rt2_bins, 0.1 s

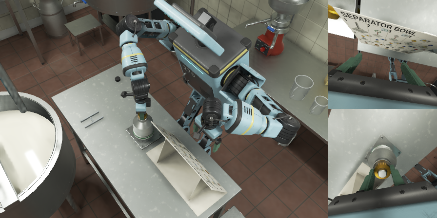R 456 -3 186, 0 0 -100, -61 -79 0, 42. L 380 361 333, 0 0 -100, 0 -100 0, 110. Base. Camera 933 771 1411, -38 -47 -79, -79 61 1

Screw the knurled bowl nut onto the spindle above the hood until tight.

0 128 128 128 128 128 92 185 128 128 128 128 128 128 0 128 128 128
